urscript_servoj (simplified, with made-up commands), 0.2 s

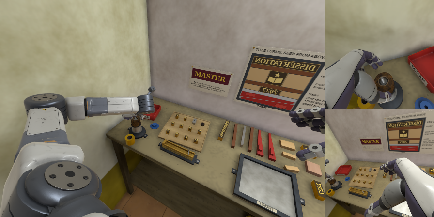R joints 72 38 -42 124 -105 73 -100, 460 -2 414, -13 73 -67, 97 23 6, 96, tips 15 -12 123, 21 106 124, 4 106 125, -13 107 122, -28 104 102. L joints 48 81 -63 106 -144 98 -35, 459 593 130, 33 24 -91, 38 -92 -11, 65, tips 15 -6 124, 24 -86 125, 6 -87 126, -10 -40 66, -22 -39 59. Torso joints 693. Camera 115 60 627, 59 55 -59, 68 -73 0
right: servoj([1.2514, 0.6606, -0.7273, 2.1688, -1.8379, 1.2714, -1.7421])
right: rq_move(0)
right: set_thumb([0.015, -0.012, 0.123])
right: set_index([0.021, 0.106, 0.124])
right: set_middle([0.004, 0.106, 0.125])
right: set_ring([-0.013, 0.107, 0.122])
right: set_little([-0.028, 0.104, 0.102])
left: servoj([0.8458, 1.4139, -1.0974, 1.8542, -2.5166, 1.7103, -0.6047])
left: rq_move(82)
left: set_thumb([0.015, -0.006, 0.124])
left: set_index([0.024, -0.086, 0.125])
left: set_middle([0.006, -0.087, 0.126])
left: set_ring([-0.010, -0.040, 0.066])
left: set_little([-0.022, -0.039, 0.059])
set_torso([0.693])

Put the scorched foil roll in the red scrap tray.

left: servoj([0.8461, 1.4152, -1.0974, 1.8535, -2.5160, 1.7077, -0.6063])
left: set_middle([0.006, -0.087, 0.125])
left: set_little([-0.021, -0.039, 0.059])
